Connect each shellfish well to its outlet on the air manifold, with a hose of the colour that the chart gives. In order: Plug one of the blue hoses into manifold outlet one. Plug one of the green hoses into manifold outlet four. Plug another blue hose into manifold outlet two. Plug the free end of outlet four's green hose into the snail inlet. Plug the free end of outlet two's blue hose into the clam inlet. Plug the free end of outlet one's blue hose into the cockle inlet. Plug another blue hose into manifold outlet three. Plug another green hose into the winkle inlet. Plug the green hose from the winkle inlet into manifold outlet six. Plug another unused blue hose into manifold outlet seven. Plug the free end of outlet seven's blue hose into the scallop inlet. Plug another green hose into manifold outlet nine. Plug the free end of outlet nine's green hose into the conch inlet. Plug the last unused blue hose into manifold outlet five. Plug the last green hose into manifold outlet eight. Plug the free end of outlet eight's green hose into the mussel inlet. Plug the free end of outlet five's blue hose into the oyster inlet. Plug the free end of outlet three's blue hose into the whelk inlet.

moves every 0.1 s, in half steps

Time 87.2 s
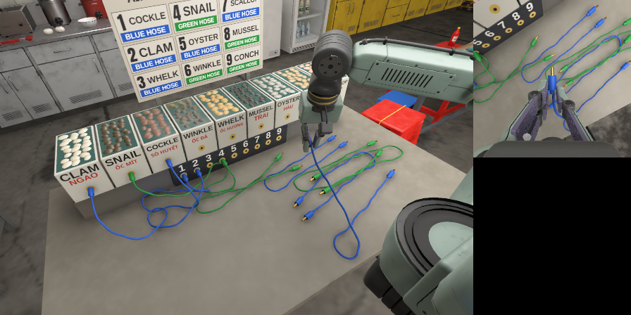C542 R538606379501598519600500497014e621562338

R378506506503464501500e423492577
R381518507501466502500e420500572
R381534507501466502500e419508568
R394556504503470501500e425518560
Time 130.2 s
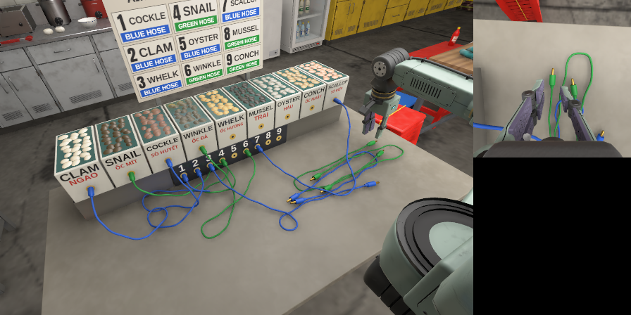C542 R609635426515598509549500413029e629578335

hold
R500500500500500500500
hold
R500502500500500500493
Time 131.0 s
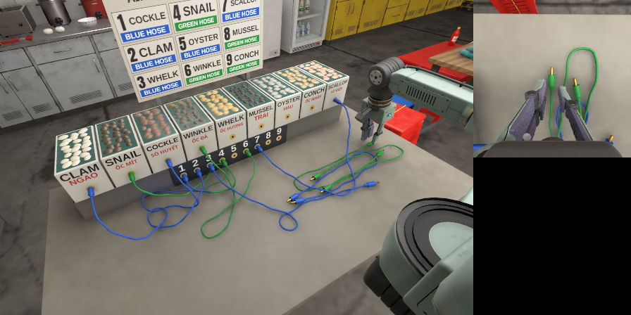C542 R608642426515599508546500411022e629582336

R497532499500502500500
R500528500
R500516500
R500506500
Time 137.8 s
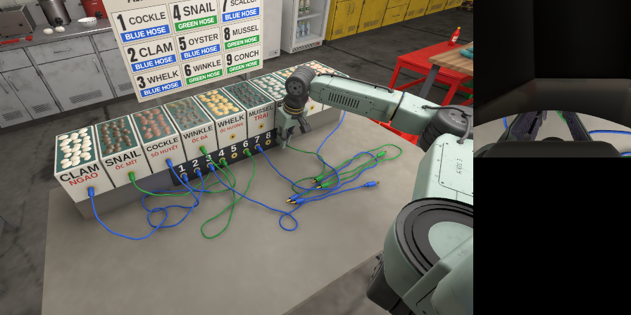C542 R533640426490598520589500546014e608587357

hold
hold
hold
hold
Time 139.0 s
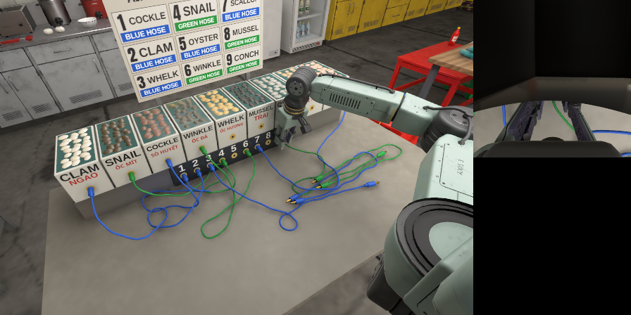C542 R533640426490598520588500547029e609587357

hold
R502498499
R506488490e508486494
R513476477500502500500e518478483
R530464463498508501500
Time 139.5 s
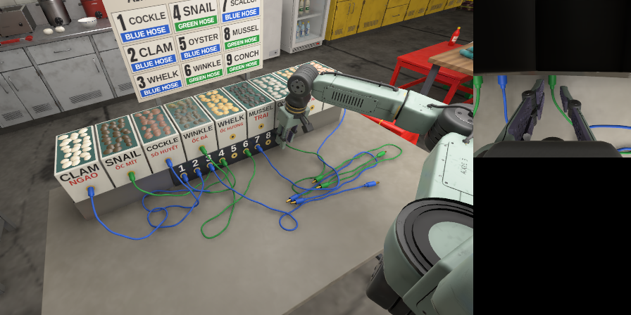C542 R534638424490598520588500547029e611585355

R550458453497516499500
R577464452497530499500
R598476455497544499500e561478436
R612490459495554498500e559480432
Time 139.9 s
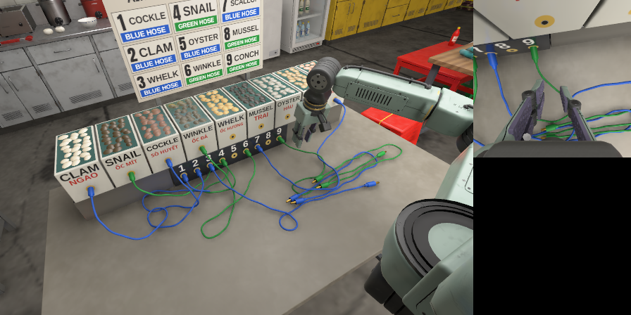C542 R549631414494598520596500528029e622581344

R618496462493560499500e554484431
R616500470494562501500e547492434
R617500476494564501500e540492438
R617500485494566501500e531492447
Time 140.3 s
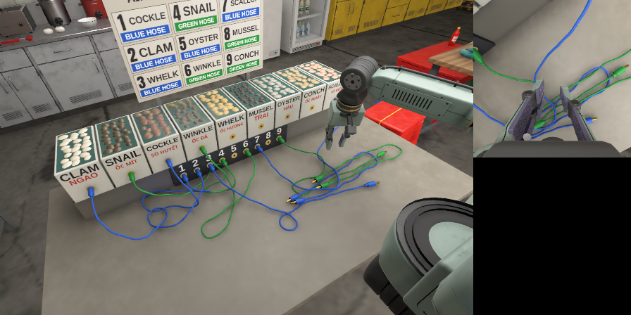C542 R573630408502598517599501484029e632578330

R622502496494572501500e523492458
R617502508494574501500e515494472
R616504513494576501500e508498482
R603510515495568503500e504500491
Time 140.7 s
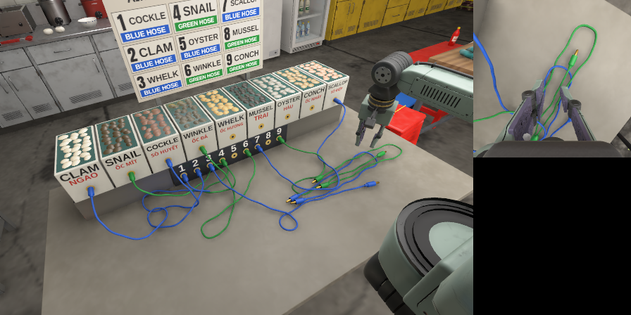C542 R599630409508599510576500435029e636577323

R587516515496558502500
R558526512498540501500
R528532506500518500500
R508522502
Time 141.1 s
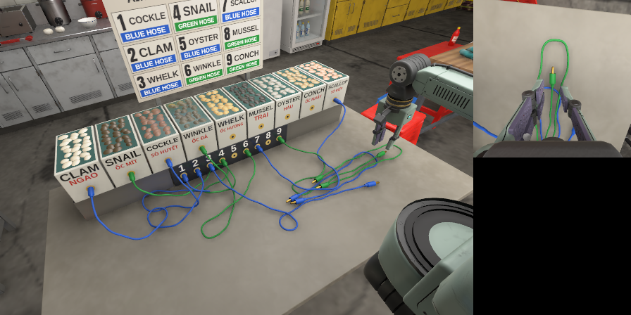C542 R612635411508600505553500415029e637580323

R500510500
R497502499500500500500
hold
R501500502500500500493
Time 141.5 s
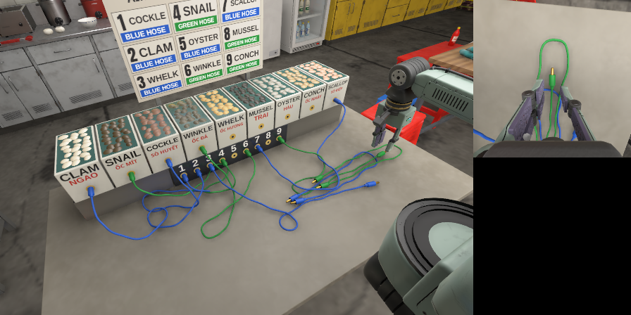C542 R612636411508599505553500415029e637580323

R506510503
R513526507500502500500
R517540511500504500500
R517546511e500516504
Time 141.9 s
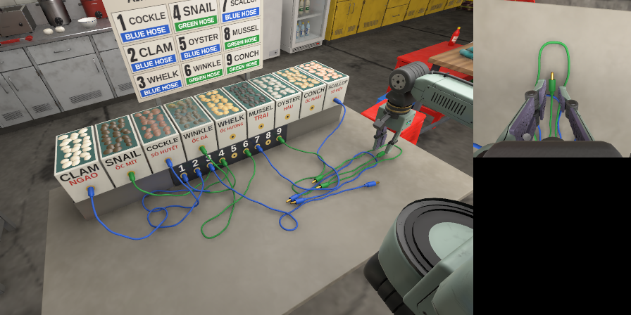C542 R614641412509599505552500415022e637583323

R506538503
R493526495
R483512489
R479504486
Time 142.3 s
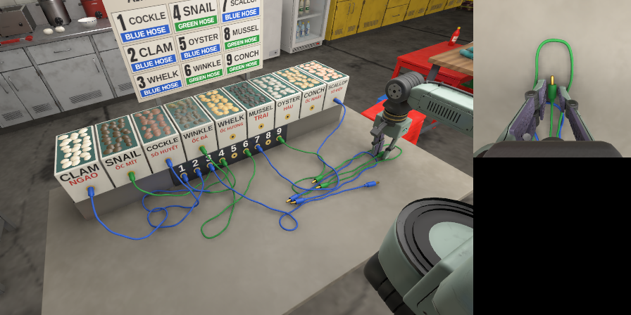C542 R613647412509599505552500414022e637585323

R484500491
hold
hold
hold
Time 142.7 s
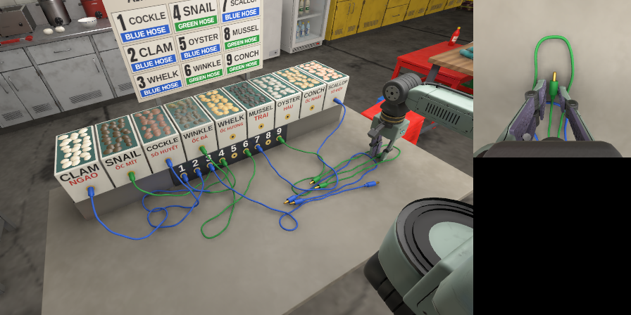C542 R611647411509599505552500414022e637585323

R496502497500504500500
R495502496499510498500
R493504495499512498500
R494504497500510500500
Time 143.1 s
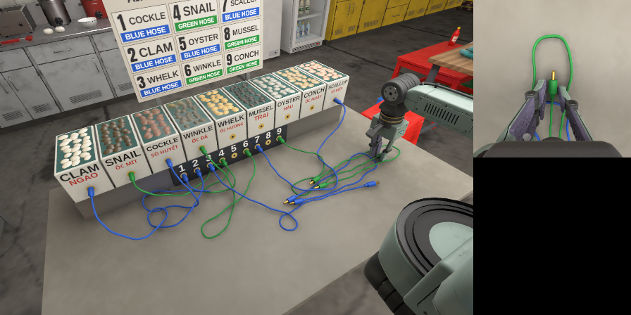C542 R611647410510599505547500411022e637585323

hold
hold
hold
R497504499498500501478
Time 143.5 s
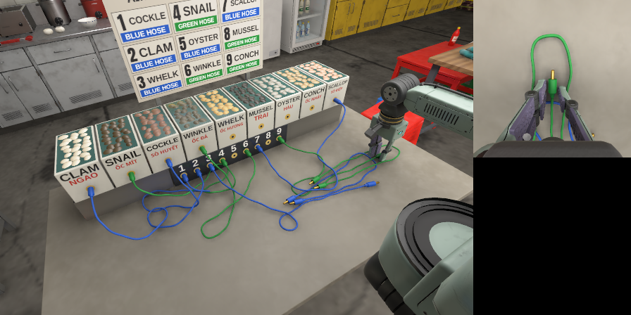C542 R611647410510599505544500410022e637585323

hold
hold
hold
hold
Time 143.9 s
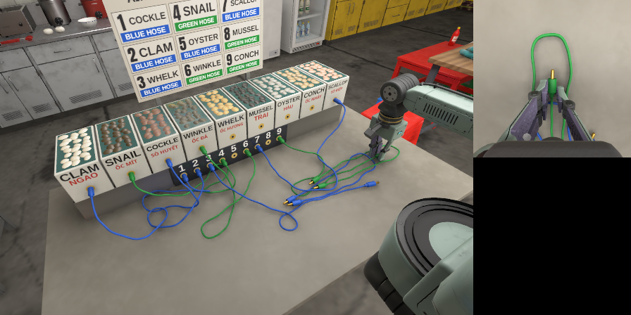C542 R610647410509599505544500410014e637585323

hold
hold
hold
hold
hold
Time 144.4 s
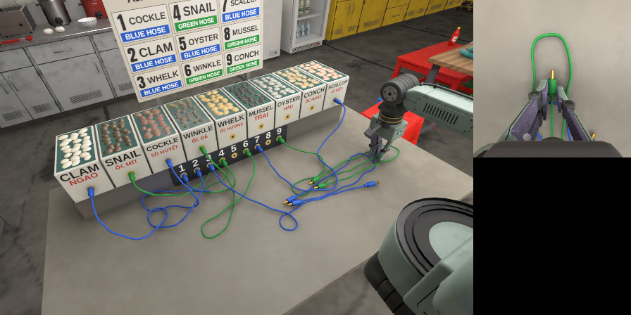C542 R610647410509599505544500410014e637585323

hold
hold
R501488497
R501474497
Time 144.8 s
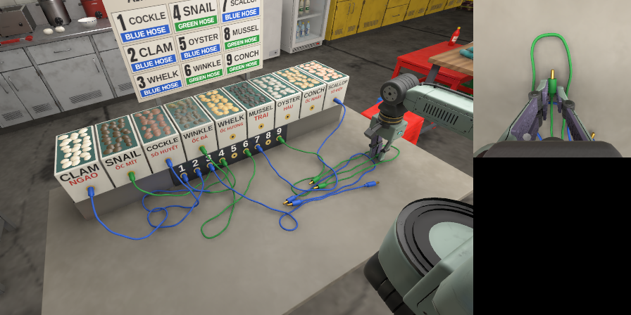C542 R610647410509599504544500410014e637585323

R500456500e497474499
R501448502e497468499
R500454500
R500468500
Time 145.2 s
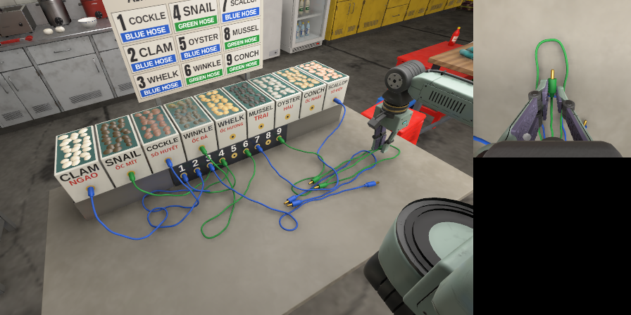C542 R610637410509599505545500410014e637580323

R500484500
hold
hold
hold
R496480502500496500500
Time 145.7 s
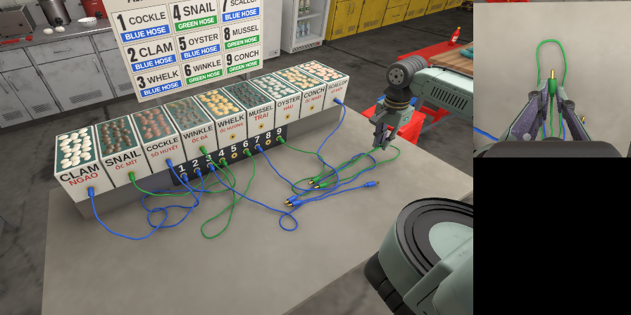C542 R610635410509599504545500410014e636579323

R491460505502486499500
R473452512501464497500
R451458519501440497500e486480521
R437468527501424497500e485486526
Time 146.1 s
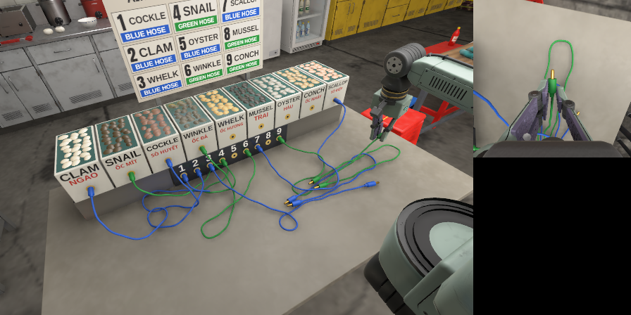C542 R605627412509599507565500424014e634576325

R434474529504416498500e485498526
R429480529504412498500e484504529
R431480528504414498500e484504529
R431480528503412501500e481506533
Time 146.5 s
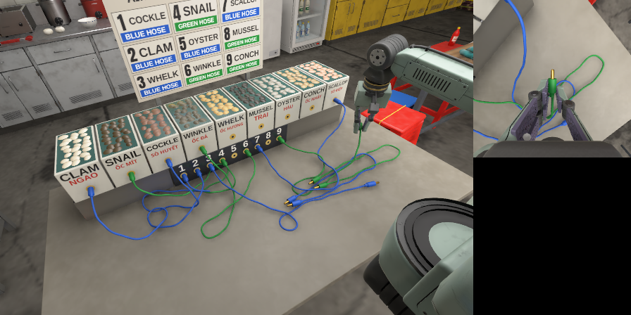C542 R590622418504599514597499477014e631575331

R434482529503416501500e479508534
R435484532503422501500e475508538
R439490535503434501500e471508540
R443498546503448501500e464510547
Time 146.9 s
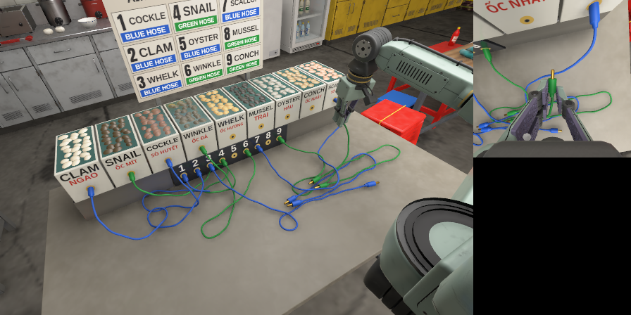C542 R577618424495599515595500532014e625577339

R449506557503464501500e457510552
R462512552503482501500e462508543
R476512540
R489506522
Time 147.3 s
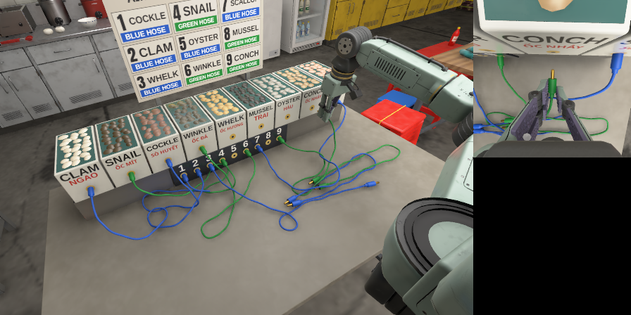C542 R568620435492599515588500548014e617578349

R497502506500500500500
R500500500
hold
R501500502
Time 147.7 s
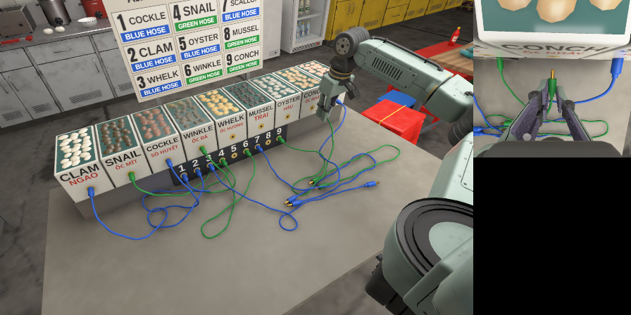C542 R567621436492599515588500548014e616579349

R495498512
R489498522499498498500
R486498525
R488498524
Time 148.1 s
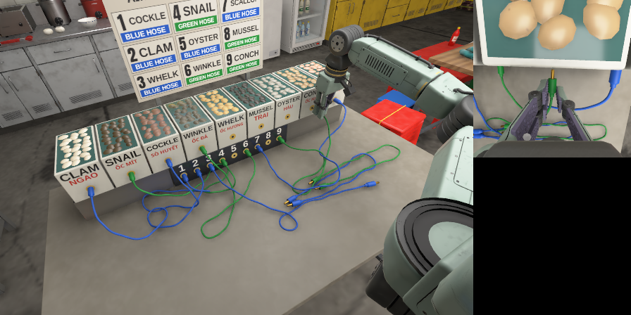C542 R565620440492599514587500549014e612578353

R489498522
R490500519
R491498521
R492498518503500501500
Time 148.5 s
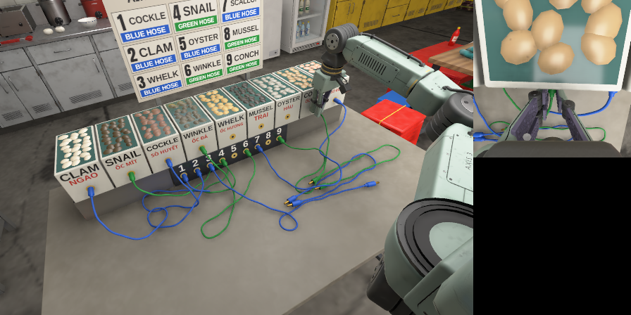C542 R564620443493599513587500549014e608579356

R492498515
hold
hold
R501500502
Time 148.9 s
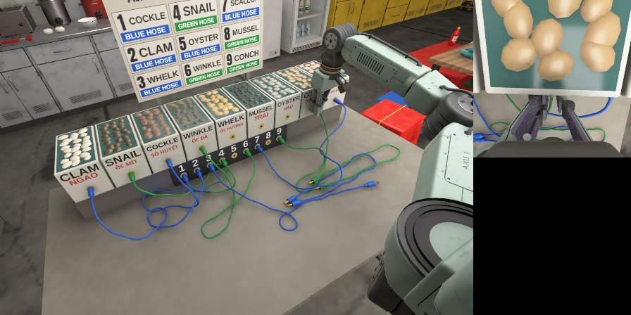C542 R563620444493599513587500549014e607579357

R503500496
hold
R503498496
Re503492496
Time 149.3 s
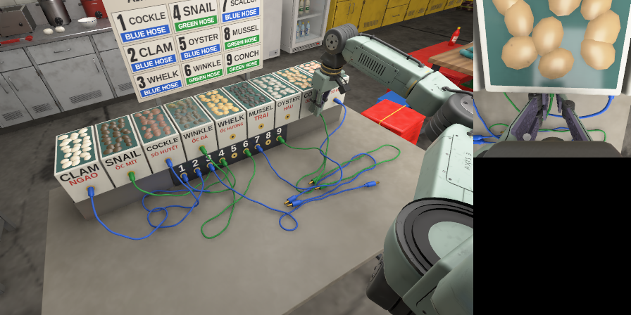C542 R563620444492599515587499549014e608579356

hold
hold
R503498496500500500515
hold
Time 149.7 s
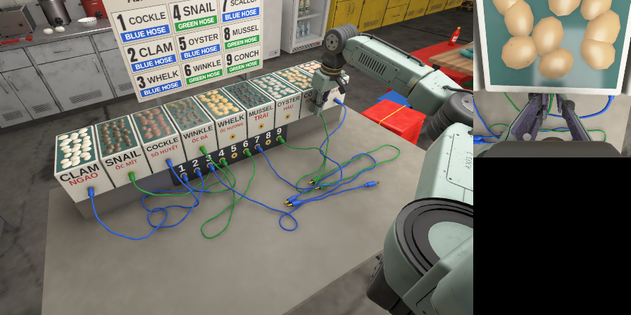C542 R563620444492599515587499549015e608578356

hold
hold
hold
hold
R501498497500500500493
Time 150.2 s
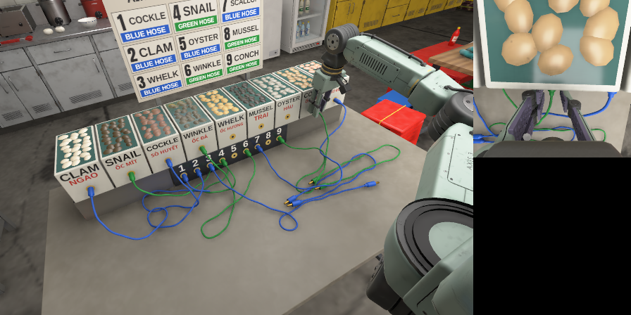C542 R564620443492599515587500549029e609578355

R505486488
R511474474500498500500
R513464448500490500500
R509466423498478501500e549488456
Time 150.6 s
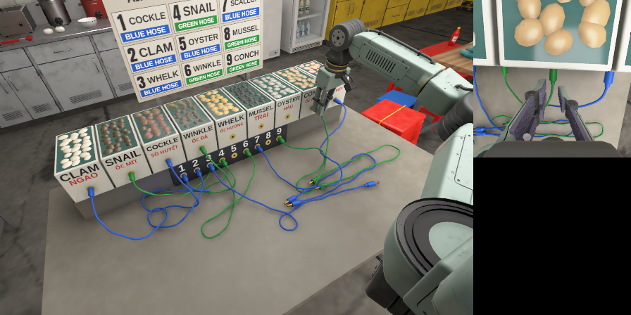C542 R565616438492599515586499551022e613576352

R496482403498460501500e556498448
R481504392500444500500e554514449
R471520386500434500500e549524451
R465526387497432499500
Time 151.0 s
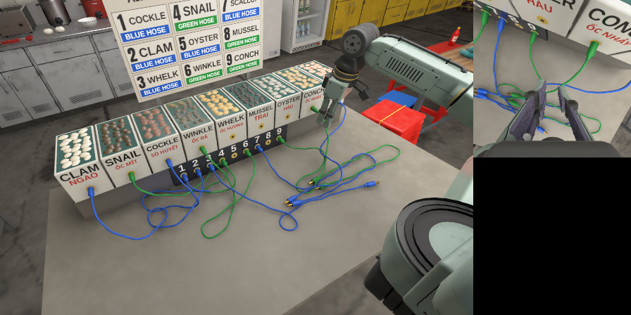C542 R563615416487598512562498578022e625578340

R461528389496428500500
R453532391496424500500
R445534396498418501500e512538489
R438536400498414501500e501532502
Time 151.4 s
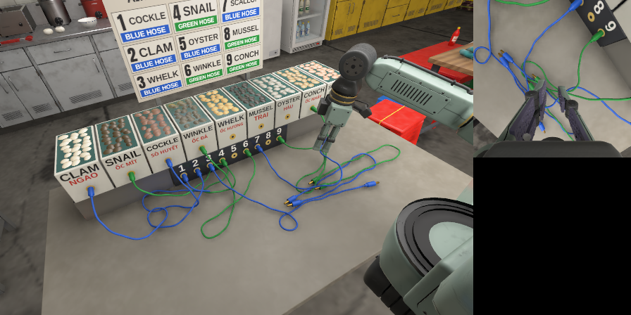C542 R553621393484599504513498599022e630586335

R431536408496412500500e490532519
R425540415496412500500e477534533
R436542430498424501500e476534536
R447544442498438501500e477534528
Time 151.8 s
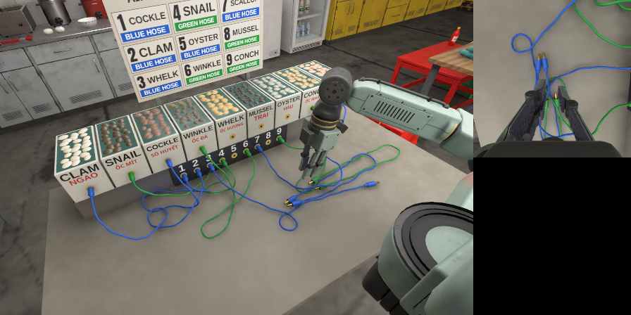C542 R540629376485599493455499589022e626593340

R467540463498462501500
R484538483498484501500
R495522496
hold
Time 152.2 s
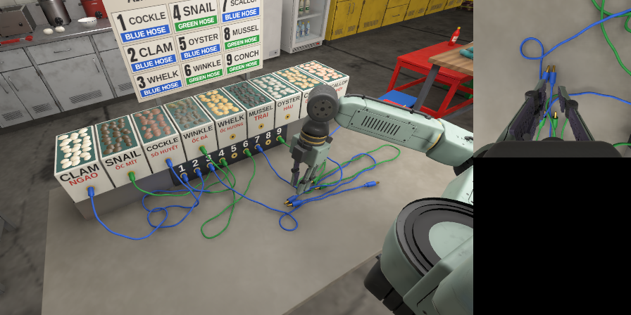C542 R535636371486599490439500579022e624597342

R500500500500500500500
hold
R497500499
R484506491503504494500
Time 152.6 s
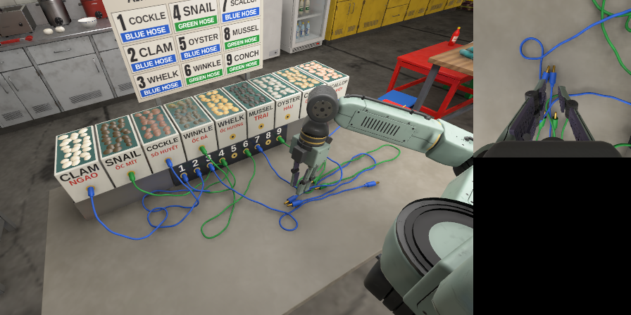C542 R535637370486599490439500579022e624598343

R466512479510506488500
R447518469513510482500
R440524464514512479500e437458561
R449532468511510483500
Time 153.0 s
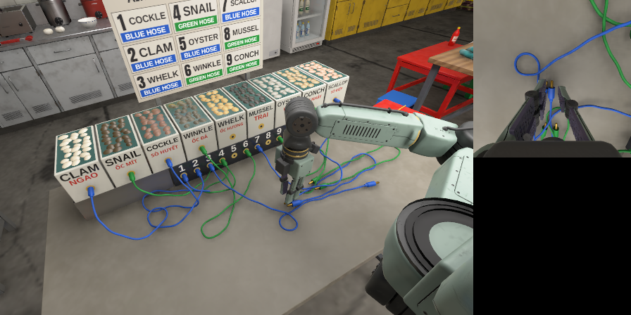C542 R525640365498600498445500583022e615592352

R472534481508506489500
R499524498
R521510514
R533502519
